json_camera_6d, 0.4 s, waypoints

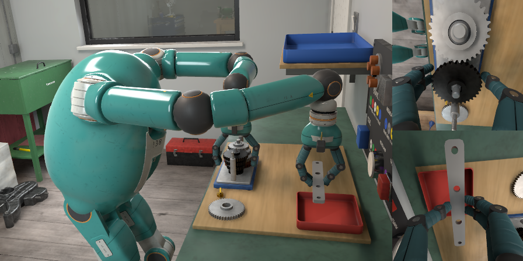R 298 119 960, 4 94 35, -97 -5 25, 19, tips 0 -18 144, 12 18 146, -12 18 146. L 122 92 1198, 3 94 34, 97 5 -23, 89, tips 0 53 146, 12 -53 147, -12 -53 146. Base. Camera 573, -6 -94 -34
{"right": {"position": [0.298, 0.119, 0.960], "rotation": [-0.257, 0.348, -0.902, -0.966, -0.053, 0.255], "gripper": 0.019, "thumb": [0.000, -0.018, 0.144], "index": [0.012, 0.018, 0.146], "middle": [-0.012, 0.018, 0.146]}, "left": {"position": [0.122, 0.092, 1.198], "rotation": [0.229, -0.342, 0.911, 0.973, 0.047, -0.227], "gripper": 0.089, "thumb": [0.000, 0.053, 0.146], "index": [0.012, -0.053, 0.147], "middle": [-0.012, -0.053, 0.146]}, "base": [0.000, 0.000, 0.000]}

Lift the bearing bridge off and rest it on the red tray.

{"right": {"position": [0.306, 0.182, 0.977], "rotation": [-0.257, 0.345, -0.903, -0.965, -0.046, 0.257], "gripper": 0.005, "thumb": [0.000, 0.011, 0.129], "index": [0.012, -0.006, 0.136], "middle": [-0.012, -0.006, 0.135]}, "left": {"position": [0.122, 0.100, 1.201], "rotation": [0.230, -0.340, 0.912, 0.972, 0.046, -0.229], "gripper": 0.089, "thumb": [0.000, 0.054, 0.146], "index": [0.012, -0.053, 0.147], "middle": [-0.012, -0.054, 0.147]}, "base": [0.000, 0.000, 0.000]}
